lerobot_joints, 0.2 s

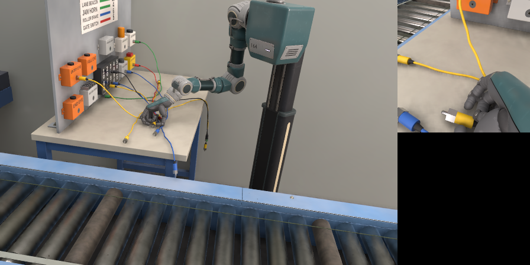R joints -16 12 0 114 5 -51 57, 463 -188 848, 34 43 -84, 78 -63 -1, 13, tips 18 27 106, 17 67 108, 7 43 74, -10 40 66, -21 39 60. Torso joints 804. Base. Camera 1139 989 1486, -56 -71 -43, -81 58 9
{"j1.pos": -15.7, "j2.pos": 11.8, "j3.pos": 0.5, "j4.pos": 114.2, "j5.pos": 4.9, "j6.pos": -51.1, "j7.pos": 56.9, "grip.pos": 13, "thumb_x.pos": 17.8, "thumb_y.pos": 27.3, "thumb_z.pos": 106.4, "index_x.pos": 17.2, "index_y.pos": 66.7, "index_z.pos": 107.9, "middle_x.pos": 6.5, "middle_y.pos": 43.2, "middle_z.pos": 73.8, "ring_x.pos": -9.9, "ring_y.pos": 40.2, "ring_z.pos": 66.3, "little_x.pos": -21.1, "little_y.pos": 38.7, "little_z.pos": 59.8, "t1.pos": 804.3, "forward.pos": 0.0, "left.pos": 0.0, "turn_left.pos": 0.0}

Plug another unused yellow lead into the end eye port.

{"j1.pos": -16.0, "j2.pos": 11.8, "j3.pos": 0.5, "j4.pos": 114.4, "j5.pos": 4.9, "j6.pos": -51.0, "j7.pos": 56.9, "grip.pos": 7, "thumb_x.pos": 17.8, "thumb_y.pos": 32.2, "thumb_z.pos": 106.4, "index_x.pos": 18.2, "index_y.pos": 61.7, "index_z.pos": 107.9, "middle_x.pos": 6.5, "middle_y.pos": 43.2, "middle_z.pos": 73.9, "ring_x.pos": -10.7, "ring_y.pos": 40.2, "ring_z.pos": 66.3, "little_x.pos": -20.8, "little_y.pos": 38.6, "little_z.pos": 59.8, "t1.pos": 804.2, "forward.pos": 0.0, "left.pos": 0.0, "turn_left.pos": 0.0}
